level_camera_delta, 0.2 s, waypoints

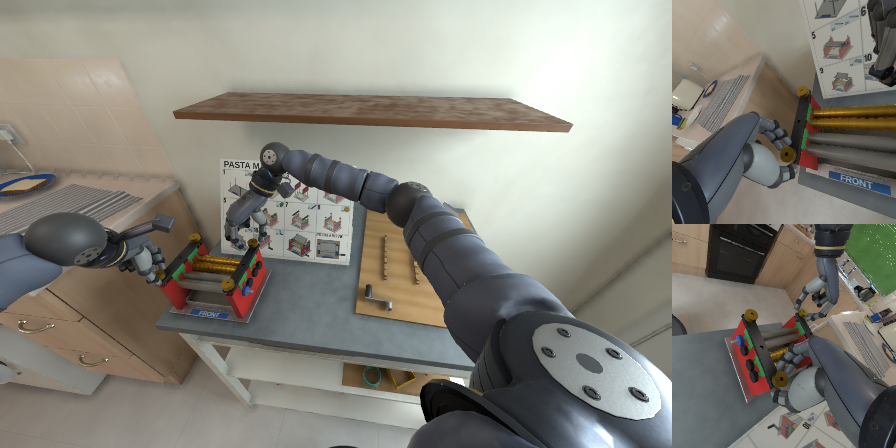R -218 403 431, 0 100 0, -86 0 -50, 29, tips 15 25 124, 24 69 125, 6 69 125, -10 40 66, -22 40 58. L -401 403 325, 1 100 0, 50 0 -86, 28, tips 15 -25 125, 23 -69 126, 6 -68 125, -10 -40 64, -22 -39 59. Base. Head -33 39. Camera 545, 0 63 78, 100 0 0

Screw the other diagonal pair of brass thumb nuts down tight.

R499500499501413500491t500505500i500496500m500496500r500500500l501499501 L500500501499413500488t500493500i500506500m500504501r500500502l500500500 B500500499 E505501
